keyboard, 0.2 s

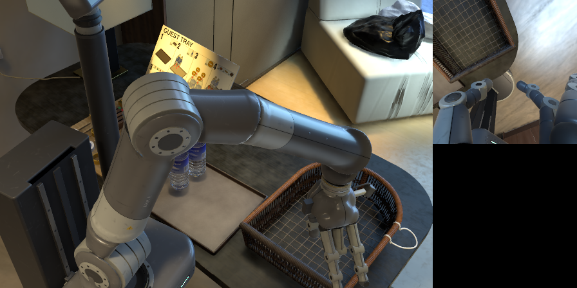R 259 885 674, 1 100 -4, 30 -4 -95, 50, tips 0 -38 176, 30 125 157, 0 35 178, -30 125 157. Base. Camera 1934, 1 66 75, 100 -2 0

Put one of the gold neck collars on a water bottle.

> x1 B -51 2 -4.0
